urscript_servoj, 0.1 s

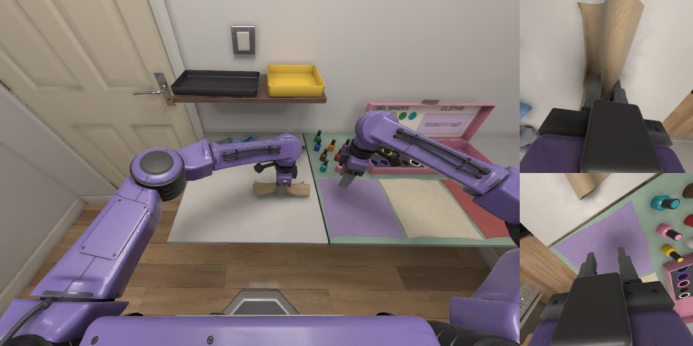R joints 99 63 85 105 -49 -112 8, 496 -291 122, 0 0 -100, 94 -34 0, 41. L joints 95 -2 74 65 -51 -93 2, 518 -83 35, 0 0 -100, -100 4 0, 22. Torso joints 658. Base. Head 0 50. Camera 128 -1 590, 64 0 -77, 0 -100 0
servoj([1.7292, 1.1000, 1.4870, 1.8297, -0.8476, -1.9614, 0.1435]) # right
rq_move(144) # right
servoj([1.6560, -0.0419, 1.2939, 1.1431, -0.8886, -1.6154, 0.0265]) # left
rq_move(196) # left
set_torso([0.658])
set_base([0.000, 0.000, 0.0000])
set_head([-0.0015, 0.8715])

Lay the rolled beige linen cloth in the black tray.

servoj([1.7115, -0.0374, 1.3080, 1.1521, -0.8271, -1.6609, 0.0424]) # left
rq_move(204) # left
set_base([0.000, 0.000, 0.0006])
